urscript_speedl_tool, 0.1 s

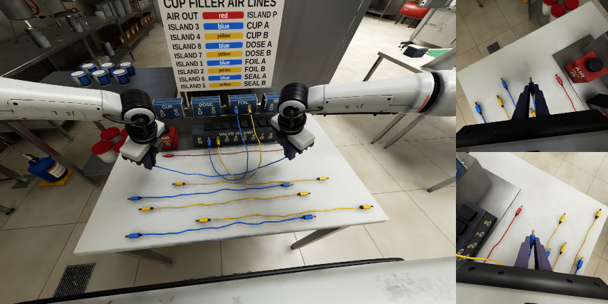R 227 434 353, 30 94 16, 46 0 -89, 12. L -272 434 312, -31 94 12, 28 -3 96, 12. Base. Head -5 50. Camera 1369, 0 77 64, 100 0 0

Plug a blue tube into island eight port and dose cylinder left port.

speedl(in_tool([0.002, -0.006, -0.003, 0.01, -0.01, -0.10]), a=5) # right
rq_move(255) # right
speedl(in_tool([0.000, 0.000, 0.000, 0.00, 0.00, 0.00]), a=5) # left
rq_move(255) # left
set_base([0.000, 0.000, 0.00])
set_head([0.00, 0.00])
